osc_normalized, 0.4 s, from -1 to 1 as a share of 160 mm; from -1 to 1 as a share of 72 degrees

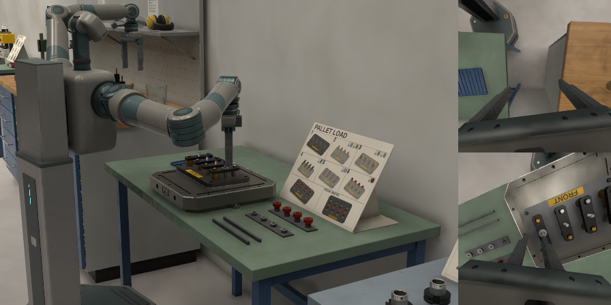R 338 -509 159, 0 0 -100, 65 76 0, 36. L 541 468 393, 0 0 -100, 0 100 0, 128. Base. Camera -980 -2135 703, 61 75 -24, 78 -63 0

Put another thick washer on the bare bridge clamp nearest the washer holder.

[-0.083, -0.570, -0.113, 0.003, -0.006, 0.000, 0.39, -0.001, -0.002, 0.001, 0.000, 0.000, 0.000, -1.00, 0.000, 0.000, 0.000]
